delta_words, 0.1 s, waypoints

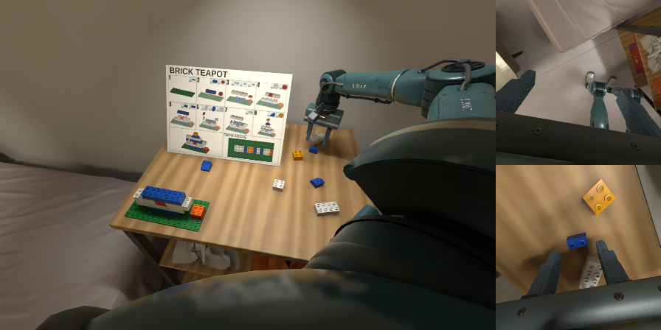R 244 484 594, -1 100 -1, -88 0 47, 48. L -548 250 20, 0 100 0, 78 0 63, 110. Base. Head -39 46. Camera 547, 0 72 69, 100 0 0

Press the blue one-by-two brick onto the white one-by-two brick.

R right 1 down 11 away 1 tipaway 1 ccw 2 L right 0 B500500500 E501500
